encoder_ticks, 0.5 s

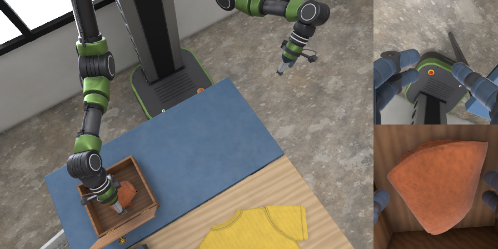R joints 27 28 72 20 -64 149, 647 -470 862, 0 0 -100, -100 -2 0, 100, tips 0 -59 145, 12 58 147, -12 58 147. L joints 19 13 103 42 -107 110, 532 301 913, 0 1 -100, 40 -92 0, 34, tips 0 26 146, 12 -25 146, -12 -25 146. Torso joints 637. Base. Camera 912 -256 1882, -35 12 -93, 47 88 -7
2354,2366,2866,2272,1316,3743,100,0,-59,145,12,58,147,-12,58,147,2264,2195,3221,2523,834,3305,34,0,26,146,12,-25,146,-12,-25,146,637,0,0,2048

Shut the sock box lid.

2354,2387,2967,2257,1199,3786,101,0,-60,146,12,58,147,-12,59,147,2264,2195,3222,2523,835,3305,34,0,26,146,12,-25,146,-12,-25,146,637,0,0,2048
